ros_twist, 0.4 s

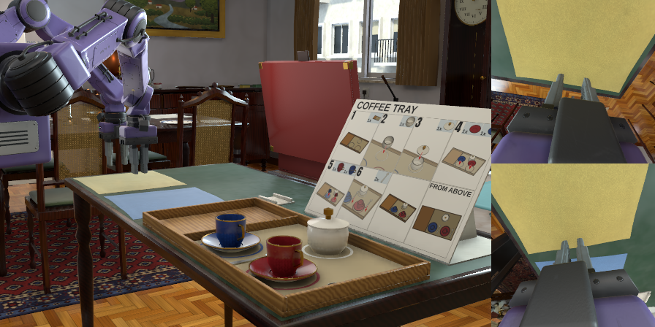R 501 57 53, 0 -1 -100, 97 -25 0, 17. L 551 245 48, 0 0 -100, -97 25 0, 36. Base. Camera -433 -1271 342, 71 69 -17, 70 -72 0

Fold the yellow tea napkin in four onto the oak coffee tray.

right_twist: {linear: {x: 0.001, y: 0.002, z: -0.004}, angular: {x: 0.01, y: -0.01, z: 0.00}}
right_gripper: {position: 0.017}
left_twist: {linear: {x: 0.000, y: 0.000, z: 0.000}, angular: {x: 0.00, y: 0.00, z: 0.00}}
left_gripper: {position: 0.036}
cmd_vel: {linear: {x: 0.000, y: 0.000}, angular: {z: 0.000}}
